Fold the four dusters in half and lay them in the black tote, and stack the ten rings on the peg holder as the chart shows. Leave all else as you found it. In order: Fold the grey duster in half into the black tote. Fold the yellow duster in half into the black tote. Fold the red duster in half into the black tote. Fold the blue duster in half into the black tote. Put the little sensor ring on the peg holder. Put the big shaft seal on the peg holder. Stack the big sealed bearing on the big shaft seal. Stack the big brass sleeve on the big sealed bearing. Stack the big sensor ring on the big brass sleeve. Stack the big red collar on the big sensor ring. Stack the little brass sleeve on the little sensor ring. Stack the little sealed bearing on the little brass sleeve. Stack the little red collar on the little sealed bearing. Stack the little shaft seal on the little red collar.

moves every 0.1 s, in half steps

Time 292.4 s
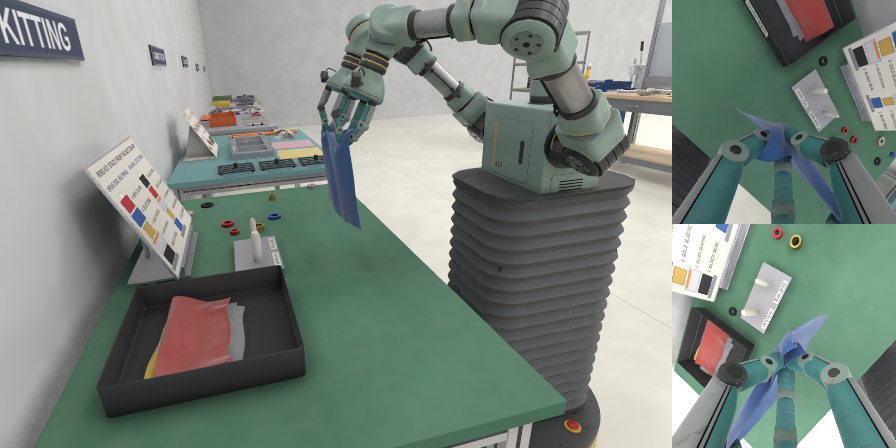C521 R491541513459591491589542520001t500492648i507506648m493506648e549490581 L500541474459591491412458481000t500508648i506494648m495496649e584490441

B534564499
B534563499
B534561499
B532559499
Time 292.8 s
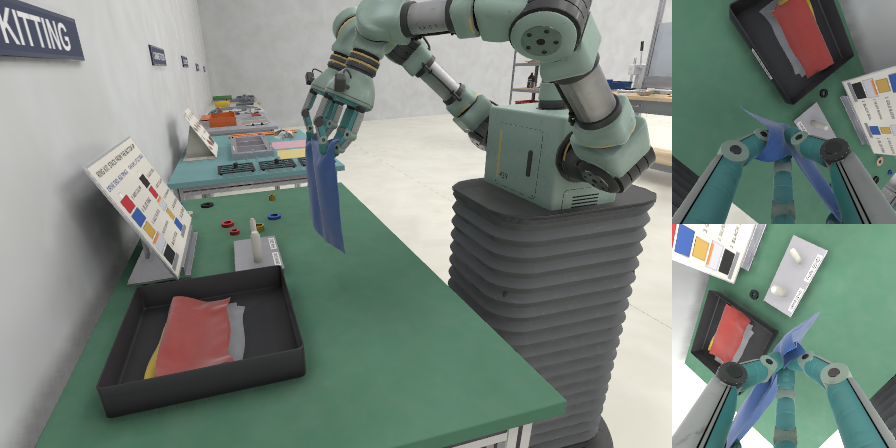C521 R483540484459591491589542520001t500492648i507506648m493506648e541490551 L492540444458590491412457481000t500508648i506494648m495496649e575490411

B530556500
B528552500
B526548499
B524543499
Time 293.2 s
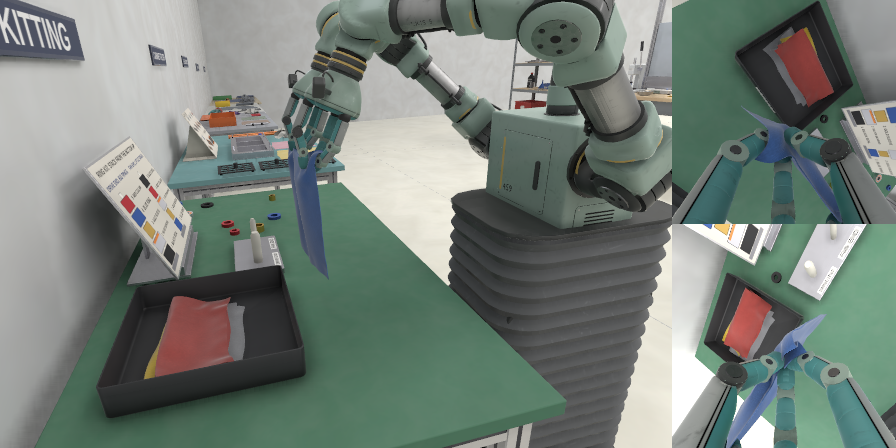C521 R476541459459591491589542520001t500492648i507506648m493506648e535490526 L485541419458591491412457481000t500508648i506494648m495496649e569490386

B521538500
B517532500
B514526500
B511519500
